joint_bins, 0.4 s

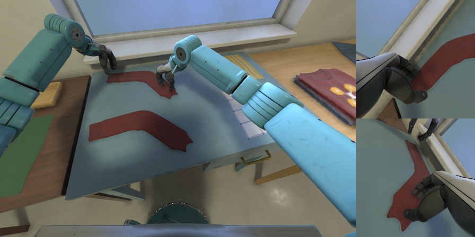R joints 86 1 -62 57 58 -64 2, 666 54 822, 0 0 -100, 69 73 0, 41, tips 15 19 124, 21 75 126, 4 75 125. L joints 84 35 -48 67 49 -74 20, 725 307 867, -1 0 -100, -100 1 1, 41, tips 15 -19 124, 21 -75 125, 4 -75 125. Torso joints 169. Base. Head 0 54. Camera 204 0 1210, 58 0 -81, 0 -100 0

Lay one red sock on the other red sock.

124 125 127 119 127 135 122 112 128 128 128 128 128 128 128 128 128 135 102 129 53 130 165 88 112 128 128 128 128 128 128 128 128 128 128 128 128 128 128 128
